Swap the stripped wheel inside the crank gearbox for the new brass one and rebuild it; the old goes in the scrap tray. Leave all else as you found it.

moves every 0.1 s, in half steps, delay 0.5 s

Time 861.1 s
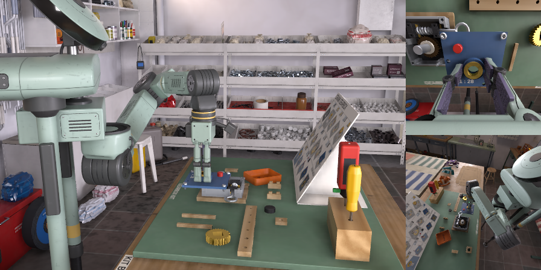C514 R501592539501600501483501401043e462546619

R500542500
R500530500
R500522500
R500512500
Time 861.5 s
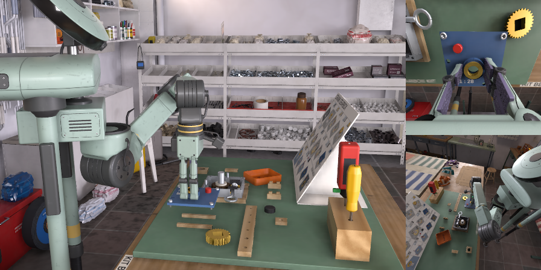C514 R493596523500600501483501401043e481548610

hold
hold
R500502500500500500517
hold
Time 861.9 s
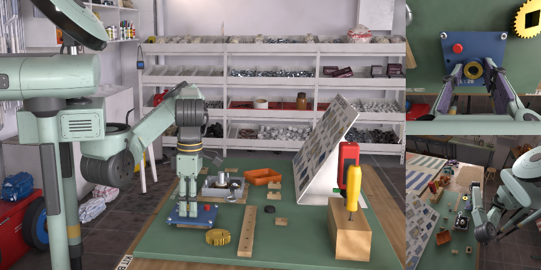C514 R493608521499600500483500401043e484552611

hold
R500500500
hold
hold
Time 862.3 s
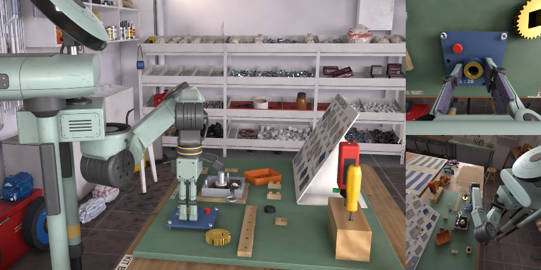C514 R493610521500600500483500401043e484553611

R500496500
R500476500
R500452500
R504424506
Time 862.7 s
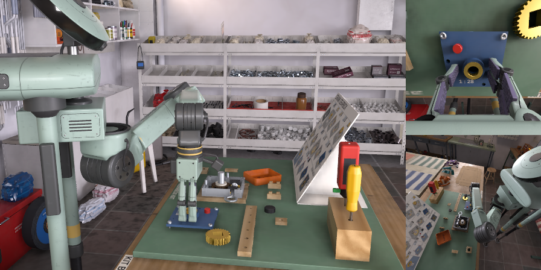C514 R493610521500600500483500401060e484553611

R508410518
R521420548500502500500e472510523
R534446577500504500484
R544472601500504502500e433536552
R548492611502506502500e405514550
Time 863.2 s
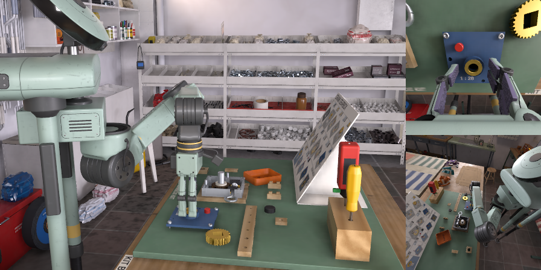C514 R493605521500600500483500401060e484551611

R551498617502506500500e395498538
R549500615502506500500e405498530
R546500611e418492518
R542504599502504498500e436494511
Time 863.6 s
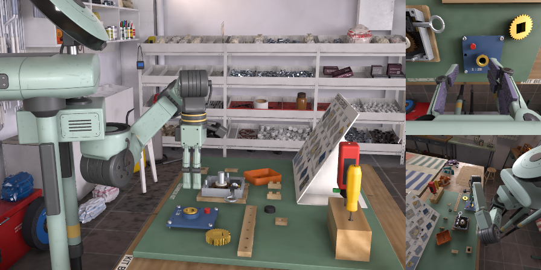C514 R496591527500600500482500402060e478553615

R534512577502504498500e462506509
R525524557e480520510
R515528532502502500500e488512506
R506526512e490498500
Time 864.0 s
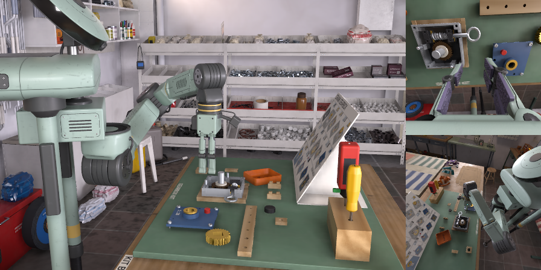C514 R507588552499600499478499402044e459555624

Re490492498
R500506500
hold
hold
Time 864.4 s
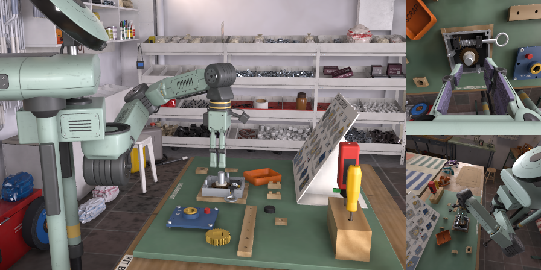C514 R514591569499600499476499403044e450557626

R500518500500500498500
R500536500
R500546500
R500546498
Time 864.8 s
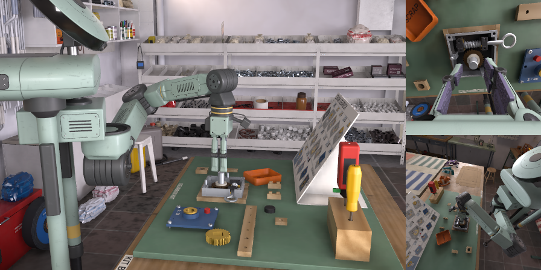C514 R515594571499600500475500403044e448556626

R500538500
R500528500
hold
R500504500
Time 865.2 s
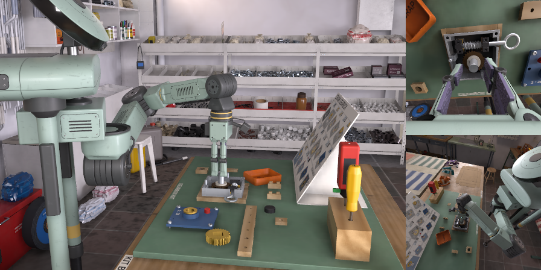C514 R515599571500600500475500403044e448558627

hold
R500500500500500500482
hold
hold
